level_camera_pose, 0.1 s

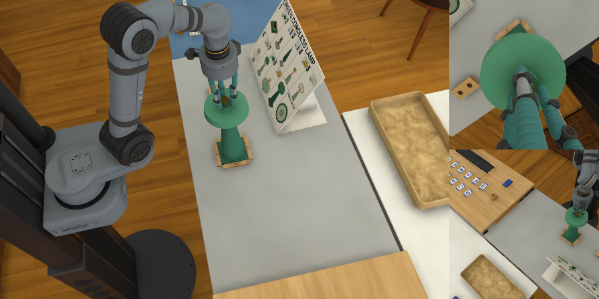R -89 942 758, 0 100 0, 29 0 -96, 34. Camera 1244, -8 85 52, 100 10 0
R478735440500600500529500404034

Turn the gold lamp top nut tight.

R478735440500600501570500428034
